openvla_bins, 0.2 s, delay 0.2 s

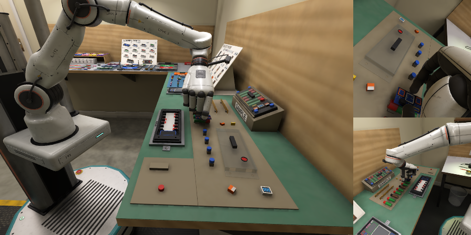R 101 1 623, 0 90 44, -10 44 -89, 14, tips 24 37 156, 25 83 159, 9 62 91, -14 58 81, -31 58 74. Base. Camera 1143, 1 -89 -46

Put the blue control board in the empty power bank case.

95 138 110 127 134 132 1 128 128 128 128 128 128 128 129 127 128 128 128 128 129 127 128 128 128
